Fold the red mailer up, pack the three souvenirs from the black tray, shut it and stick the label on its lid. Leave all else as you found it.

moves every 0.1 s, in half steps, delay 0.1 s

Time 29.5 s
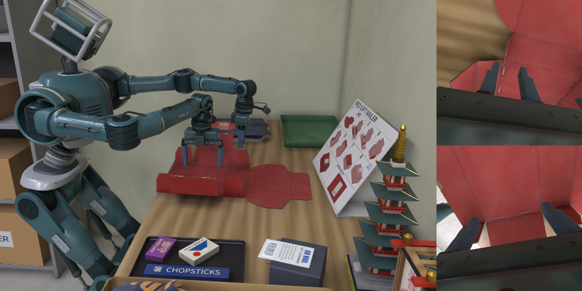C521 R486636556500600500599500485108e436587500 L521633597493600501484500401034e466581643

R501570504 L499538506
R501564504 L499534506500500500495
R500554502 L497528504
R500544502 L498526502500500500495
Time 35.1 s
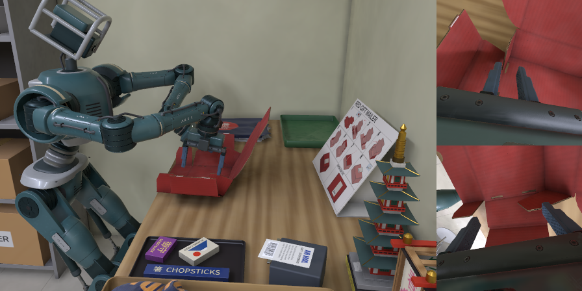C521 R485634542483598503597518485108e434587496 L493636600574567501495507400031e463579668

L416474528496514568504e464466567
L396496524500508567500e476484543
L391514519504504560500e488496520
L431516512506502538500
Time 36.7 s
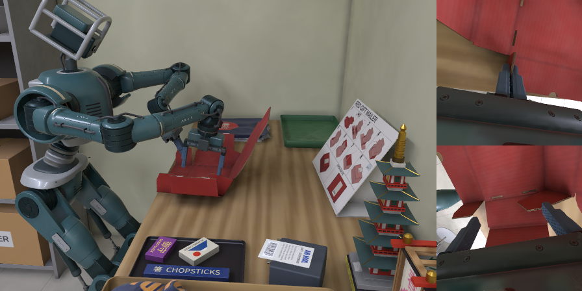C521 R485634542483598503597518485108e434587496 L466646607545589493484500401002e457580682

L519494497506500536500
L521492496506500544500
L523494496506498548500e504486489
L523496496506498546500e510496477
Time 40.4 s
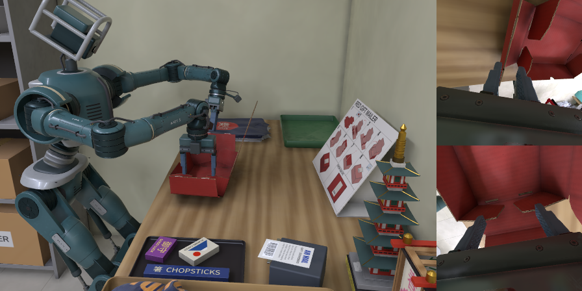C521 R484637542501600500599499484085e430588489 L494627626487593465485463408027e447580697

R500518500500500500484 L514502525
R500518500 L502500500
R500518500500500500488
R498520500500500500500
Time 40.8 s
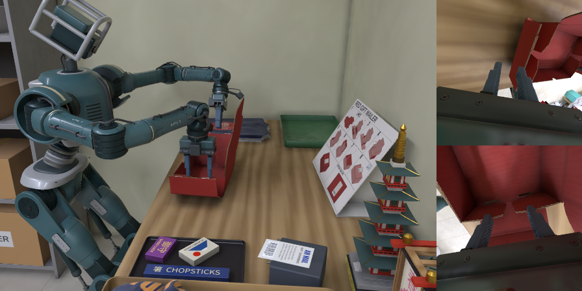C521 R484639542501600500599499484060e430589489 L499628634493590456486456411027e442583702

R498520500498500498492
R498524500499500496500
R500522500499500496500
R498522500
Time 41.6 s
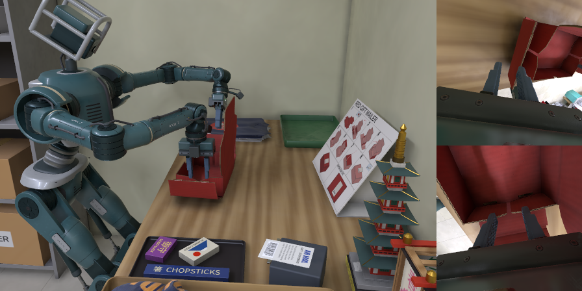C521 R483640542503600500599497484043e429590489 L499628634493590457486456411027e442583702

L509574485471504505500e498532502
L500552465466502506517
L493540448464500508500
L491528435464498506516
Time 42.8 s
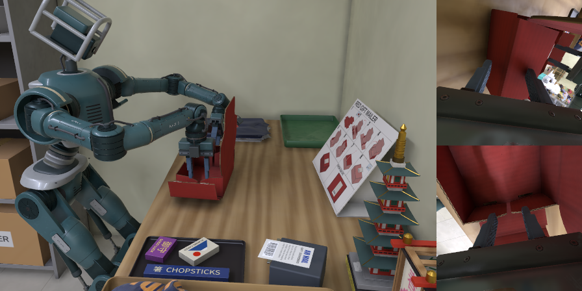C521 R484640542503600500599497484043e429590489 L495639603487567427488426434057e449593695

L503502472534490482500
L509504483539488476500
L512508490539488472500
L514510490538490470500
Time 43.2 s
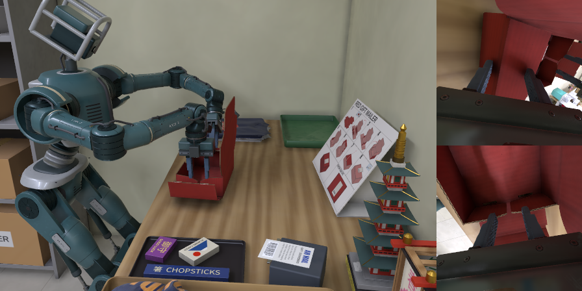C521 R484640542504600500599496484043e429590489 L495638597500584446485447417057e454584689

L514512492538490470500
L514514492536492470500
L515516495536494468500
L515518495536496466500e520470443
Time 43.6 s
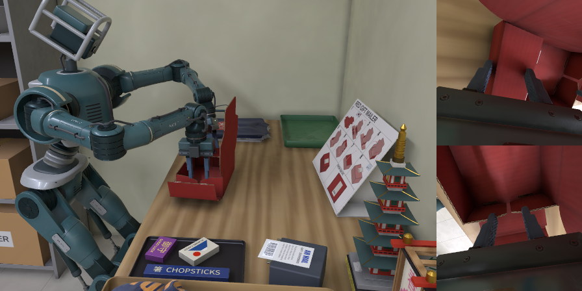C521 R484640542504600500599496484043e429590489 L497640595524593472482476405057e458576680

L519530497529496462500e518482446
L520540500519496461500
L521544508510498465500
L518532513505500472495
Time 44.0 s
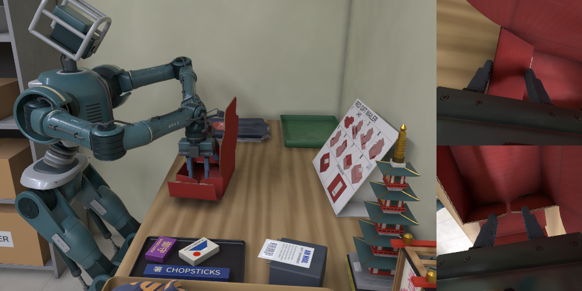C521 R484640542504600500599496484043e429590489 L500645595549587492482502402057e462572668

L511520516503502484500
L507510516503500494495
L505504515500500500500
L503504515498500502495
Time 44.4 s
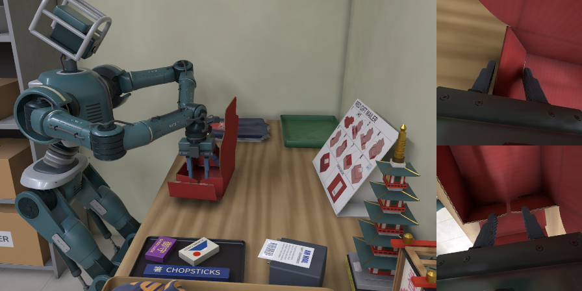C521 R484640542504600500599496484043e429590489 L502650597560580494482507402047e462575669

L504504513494500501500
R498522500 L506502513494498501495
L506504511494498501500
L506506511496498501495
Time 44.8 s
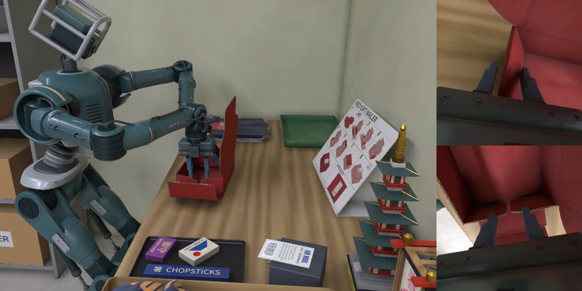C521 R484640543504600500599496484043e429590489 L502650599560580490481502402039e461576673

hold
L506504509502498500495
L506502509
L508502510502498498495
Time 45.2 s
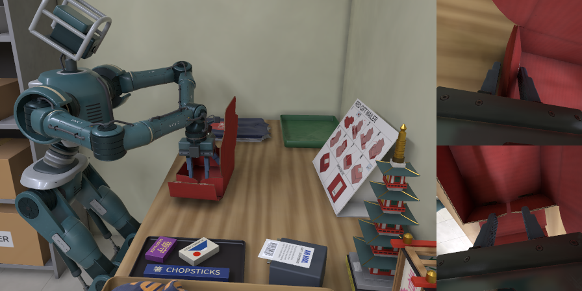C521 R484640543504600500599496484043e429590489 L502651599559580487481499402031e460577674

hold
L508500512502496498495
hold
L508500510504498499495
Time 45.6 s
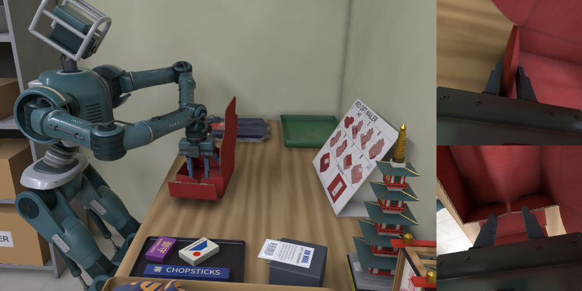C521 R484640543504600500599496484043e429590489 L502651599559580487481498402023e460577674

hold
L506500509502498498495
hold
L507500507500498500495
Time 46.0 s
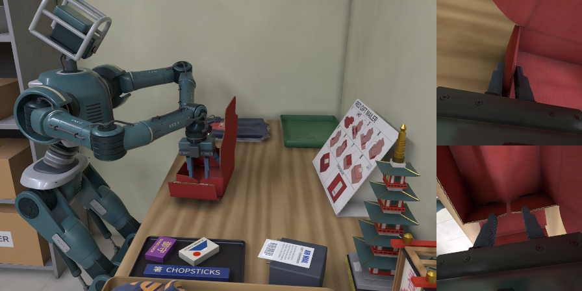C521 R484640543504600500599496484043e429590489 L502651599559580488481500402019e461577674

L507502507
L505502505
L505502505502500498495
hold
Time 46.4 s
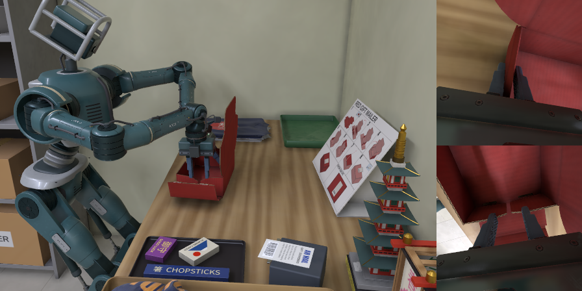C521 R484640543504600500599496484043e429590489 L502651600559580488482499402016e460577675

hold
hold
L506500503500498498496
hold
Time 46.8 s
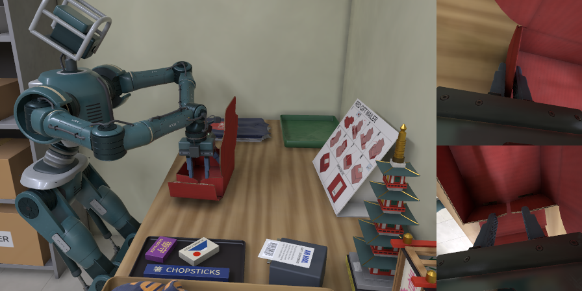C521 R484640543504600500599496484043e429590489 L502651600559580489481500402013e460577675

L506500501500500500496
hold
hold
hold
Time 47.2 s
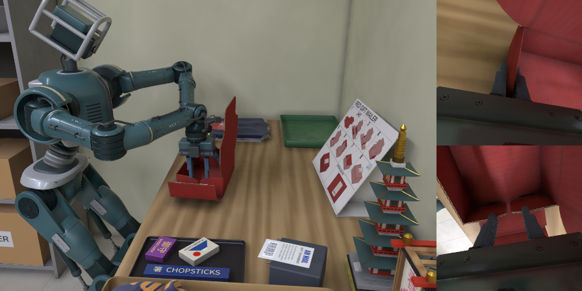C521 R484640543504600500599496484043e429590489 L503651600559580488481499402010e460577675

L504498499500498498497
hold
L504498499500500500497
L504500499
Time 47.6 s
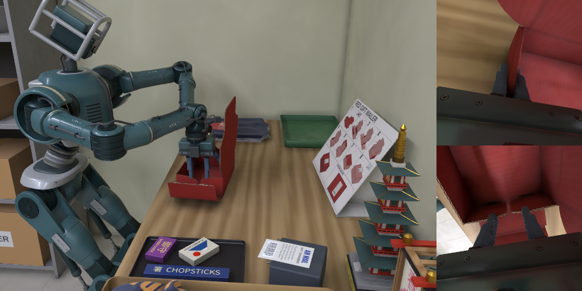C521 R484640543504600500599496484043e429590489 L503651601559580489482500402009e460577675

hold
L502502498498498500500
hold
L502500498
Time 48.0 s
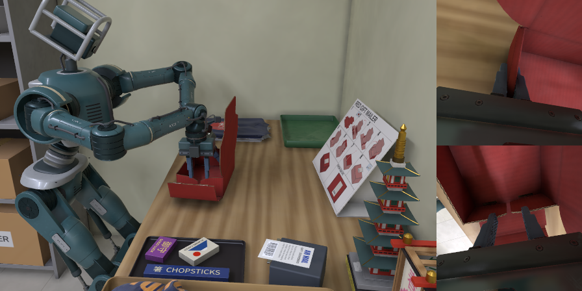C521 R484640543504600500599496484043e429590489 L503651601559580489481501402009e460577675

hold
L502508498
L502522498
L502532500e503512494
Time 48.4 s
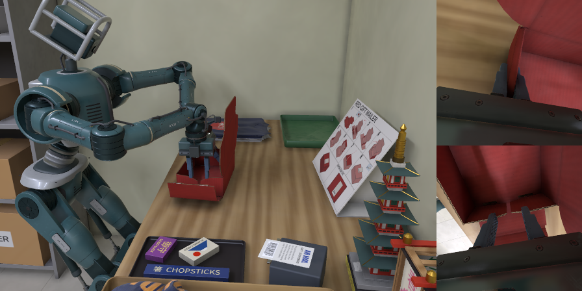C521 R484640543504600500599496484043e429590489 L503651601559580489482500402009e460577675

L502540500
L502546500
hold
hold
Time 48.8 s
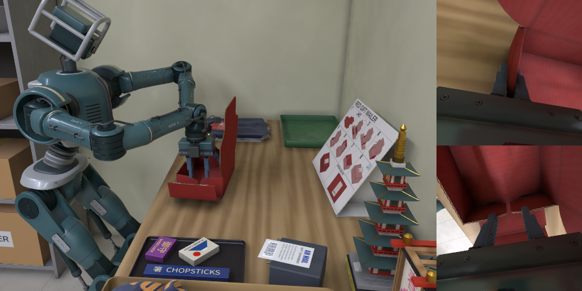C521 R484640543504600500599496484043e429590489 L503651601560579488482500402009e460577674

hold
hold
hold
hold
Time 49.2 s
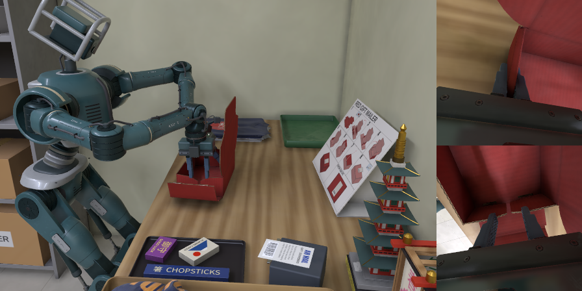C521 R484640543504600500599496484043e429590489 L503651601560579488482500402009e460578674

L502544502506500503508
L503542505510500502520
L505544509516498499500
L506540511519498495500
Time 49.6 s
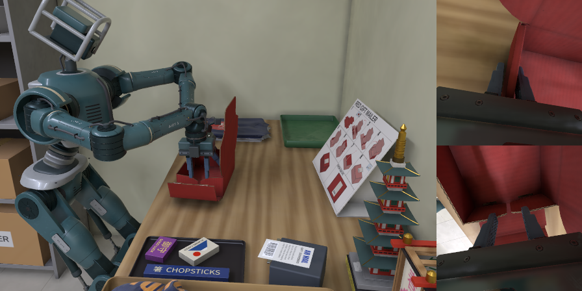C521 R484640543504600500599496484043e429590489 L503653601559580491481503402024e461578673

L506542509515498495500
hold
hold
L506546503
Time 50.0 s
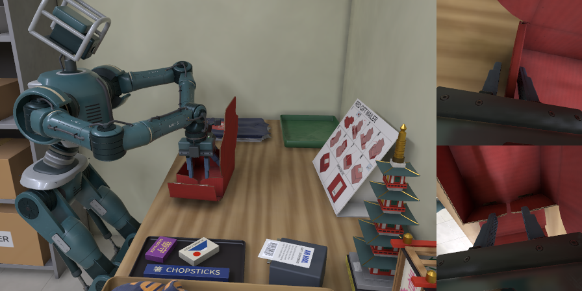C521 R484640543504600500599496484043e429590489 L503653602559581497481510402029e462577671

L506552503
L506554503
hold
hold
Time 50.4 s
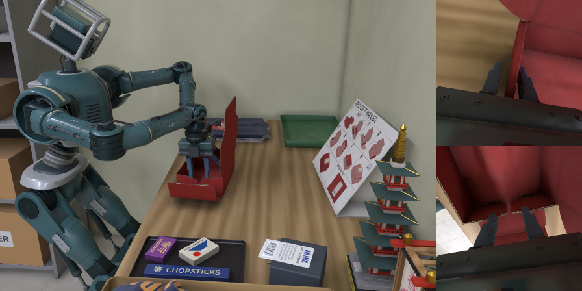C521 R484640543505600500599496483043e429590489 L503654602558581496481509402029e462577671

R495492495500504502500 L507528497493498495497
R489464492502514502497e494476491 L506508491483498495500e495510517
R480448488510540504500e484474473 L507502493485496493497e498508514
R471450483517566505497 L507504497494498491497e499510504
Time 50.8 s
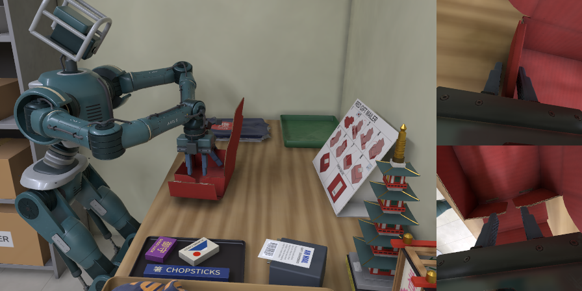C521 R482635542503600501597497475040e428589488 L502653600556582490481501402024e461577673

R468462472521578508500 L504508499499498494497
R474470465522582512497 L502510500501498496497
R485480449526582515500e448500450 L502510500501498496497
R497492437527580517497 L502512502501500496497
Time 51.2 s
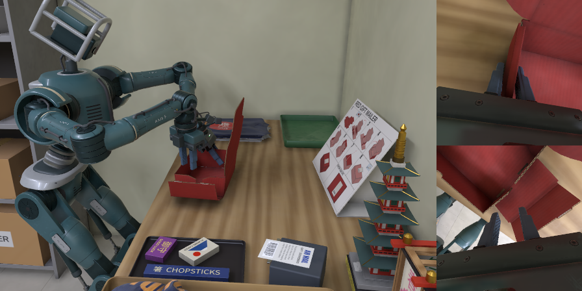C521 R476627535501599516567511427034e421587479 L503652600558581489482499402018e460578674

R505500426527580519500 L502512502500500498497
R508504422529580521497 L502512502500498498497
R510502422529578519500 L502512502500498498497
R511502427527574519500 L502512502500500498497
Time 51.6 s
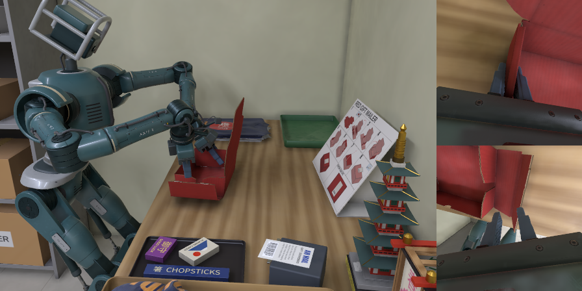C521 R476626519503593535512535407028e409589469 L503652600559580489482499402012e461577674

R508502455516546513500 L502512502502500498497
R505502485505516505500
L500512502500500498497
hold
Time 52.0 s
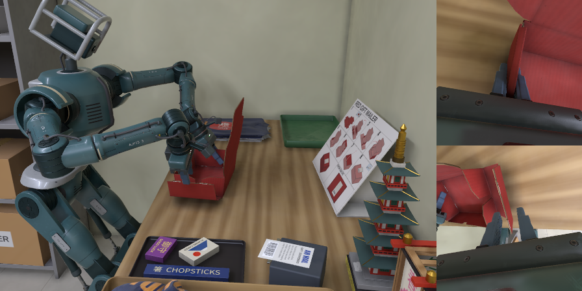C521 R478626511508590543483544412028e402591466 L503652600559580489482500402010e461577674

hold
hold
R502502502
hold
hold
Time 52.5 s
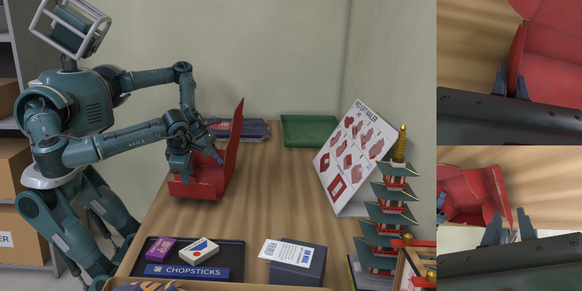C521 R478626511508590543483544412028e403591466 L503652600559580488481500402009e461577674

hold
L502522500500500498500
L504532499
R502504500 L508542499500502498500
R504506499500500500500 L510552500
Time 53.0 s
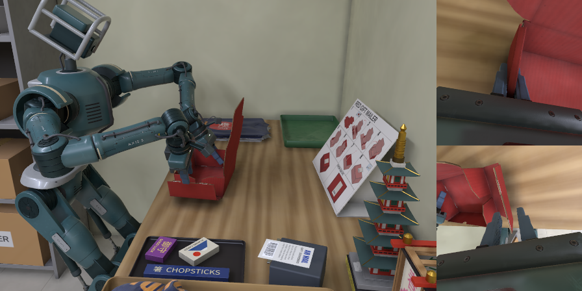C521 R477626512508590543484544412028e403591466 L503652600559580488481500402009e461578674

L510554500
R506504499 L508554499500502500500
hold
hold
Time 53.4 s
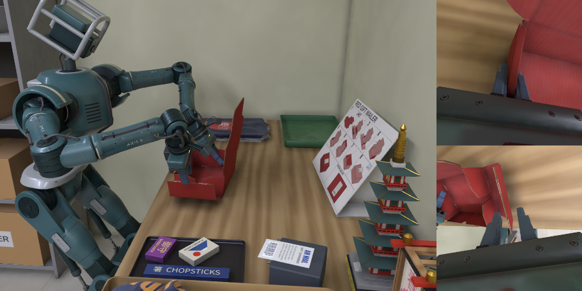C521 R477626512508590543484544412028e402591466 L503652600559580488480500402009e461578674

hold
hold
R502504535487466494503
R498504571475430483508
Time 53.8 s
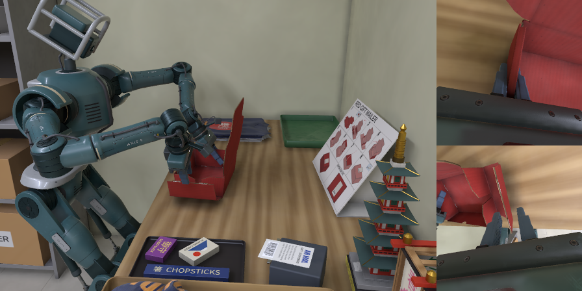C521 R477626512508590542486543411029e402591466 L503652600559580488480500402009e461578674

R495504586469416480500
R496504582469416480506
R503506578469416482500e559480545
R510512571469418482507
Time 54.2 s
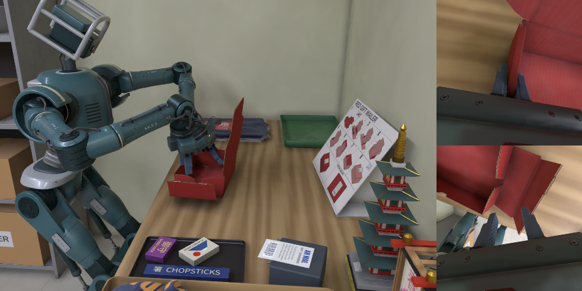C521 R474626530502597523547520414042e413590473 L503652600559580488480500402009e461578674

R525526553472416485500
R540540536474416487507 L508552499
R545548522477424490500
R542548517481434493500
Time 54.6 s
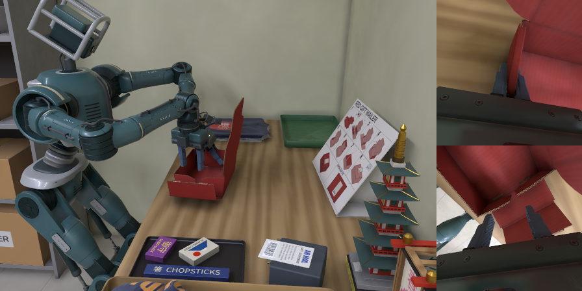C521 R479631540505600504590497457056e425588483 L503652600559580488480500402009e461578674

R527544509489460496500
R514540502496486499497
R504532501501498504500
R502526500503500507497
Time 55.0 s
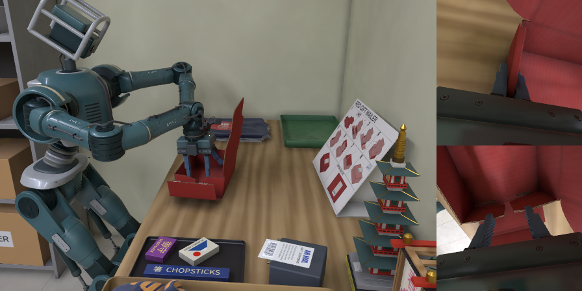C521 R483639542507600498598492480052e429590488 L503652600559580488480500402009e461578674

R498530500e500504500
R498532500501502504497
R496532501
hold
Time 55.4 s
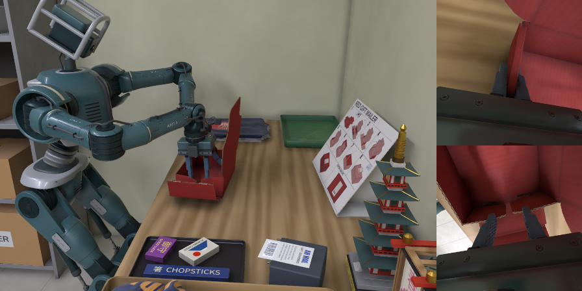C521 R483640542506600499598494480045e429590489 L503653600559580488480500402009e461578674

hold
hold
L510550502504502501507
L510550504508502499519
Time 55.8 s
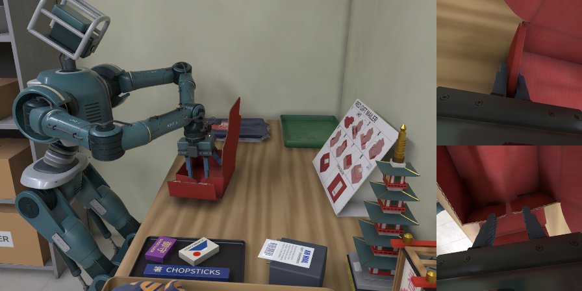C521 R483640542506600499598494480045e429590488 L503653600559580488480500402009e461578674

L511552508515500497500
L512554510519500493500
L513554508516500493500
L513554506507498493500
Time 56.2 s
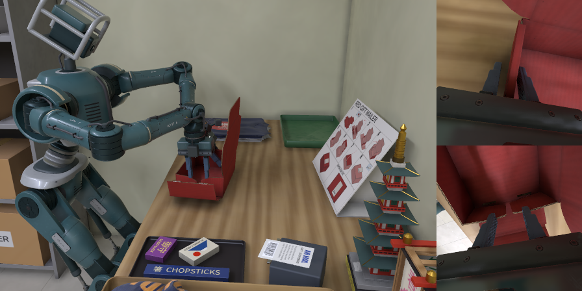C521 R483640542506600499598494480045e429590488 L503654601558581495479509403028e462578671

hold
hold
R494498499501506506497 L513528498491498494497
R488470498505516507500 L511508494480498497500
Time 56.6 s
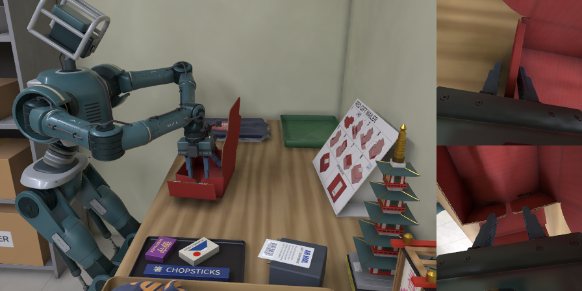C521 R483640542506600499598494480044e429590488 L503654601557582495478509403028e462577671

R479452490511542504497 L513502496483496493497
R469450482517566505500 L506502499
R467460470521578508497 L502506498499498494497
R472472461525580510500e452494449
